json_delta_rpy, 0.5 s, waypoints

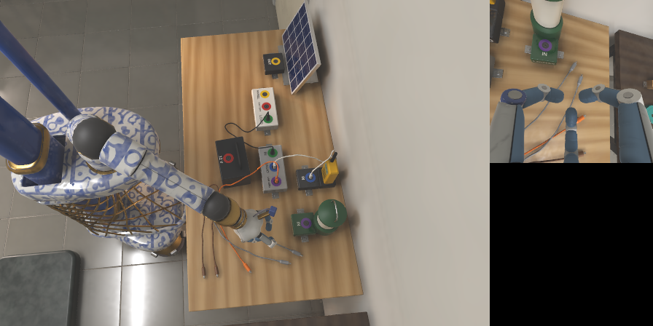R 585 -362 943, 54 -20 -82, -38 -92 -2, 25, tips 0 -21 132, 18 10 132, -18 10 133. Base. Camera 519 -564 2034, 2 38 -93, 100 -10 -2

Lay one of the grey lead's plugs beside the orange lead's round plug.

{"arm": {"position": {"x": 20.3, "y": -54.5, "z": -104.0}, "rotation": {"roll": -16.3, "pitch": 10.3, "yaw": 27.6}, "thumb": {"thumb_x": 0.0, "thumb_y": 0.1, "thumb_z": 0.0}, "index": {"index_x": 0.1, "index_y": -0.5, "index_z": -0.1}, "middle": {"middle_x": 0.1, "middle_y": 0.0, "middle_z": 0.1}}}
